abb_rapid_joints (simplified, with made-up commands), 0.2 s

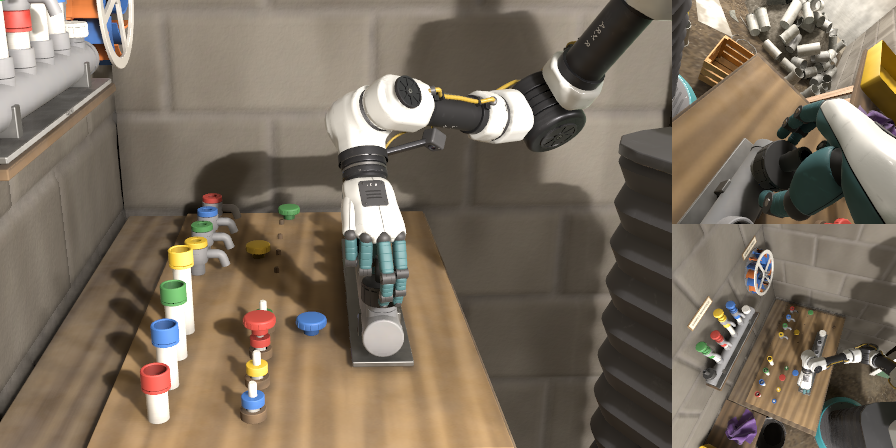R joints -4 42 113 74 -84 -58, 352 -291 112, 0 -1 -100, 25 97 -1, 60, tips 15 9 124, 24 84 125, 6 84 125, -10 40 66, -21 39 60. Torso joints 447. Base. Camera 831 610 552, -39 -86 -33, -91 42 0
MoveAbsJ [-3.6,41.7,112.9,74.0,-84.1,-57.9], v10, fine, tool0;
g_MoveTo 59.7;
Set_thumb [14.9,9.2,124.4];
Set_index [23.7,83.8,125.2];
Set_middle [6.2,83.9,125.4];
Set_ring [-9.8,40.1,66.0];
Set_little [-21.1,39.4,59.6];
Set_torso [447.4];
Set_base [0.0,0.0,0.0];

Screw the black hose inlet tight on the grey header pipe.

MoveAbsJ [6.3,34.5,105.1,74.4,-105.1,-79.1], v200, fine, tool0;
Set_thumb [14.8,9.3,124.4];
Set_index [23.4,83.7,125.8];
Set_ring [-9.8,40.1,66.1];
Set_little [-20.9,39.5,59.6];
Set_base [0.0,-0.1,0.0];
